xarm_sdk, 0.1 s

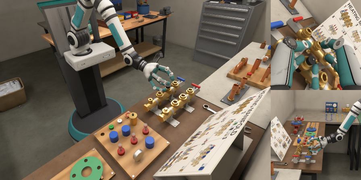R 723 188 107, 92 26 -31, 22 -96 -14, 52, tips 0 -31 146, 29 -10 147, 18 24 146, -26 32 146, -35 -11 146. Base. Camera 1156 -353 585, -64 47 -61, 62 78 -5
arm.set_servo_cartesian([722.9, 187.7, 107.2, -156.1, -70.1, -9.5])
arm.set_gripper_position(281)
arm.move_thumb(0.0, -31.0, 146.5)
arm.move_index(28.9, -9.6, 146.7)
arm.move_middle(18.0, 24.2, 146.4)
arm.move_ring(-25.7, 32.3, 146.1)
arm.move_little(-35.4, -10.7, 146.4)
base.move(0.0, 0.0, 0.0)

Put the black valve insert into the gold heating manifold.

arm.set_servo_cartesian([723.7, 187.6, 108.8, -156.0, -70.1, -9.7])
arm.set_gripper_position(316)
arm.move_thumb(0.0, -34.4, 146.5)
arm.move_index(32.3, -10.4, 146.7)
arm.move_middle(19.4, 26.9, 146.4)
arm.move_ring(-26.1, 34.8, 146.1)
arm.move_little(-37.2, -11.9, 146.4)
base.move(-0.2, 0.0, 0.0)
